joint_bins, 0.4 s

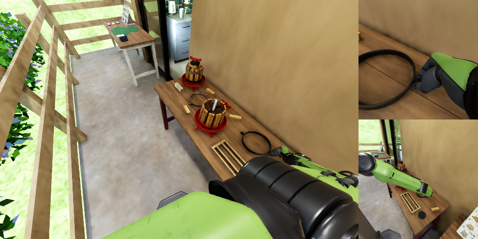R joints -38 56 49 3 121, 161 -708 30, 30 8 -95, 27 -96 1, 0, tips 15 38 124, 16 59 125, 7 44 63, -10 43 56. Torso joints 826. Base. Head -23 53. Camera 119 -31 793, 56 -24 -80, -39 -92 0

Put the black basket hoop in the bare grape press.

100 147 158 106 152 0 128 128 128 128 128 128 128 128 128 128 128 128 128 128 128 128 128 128
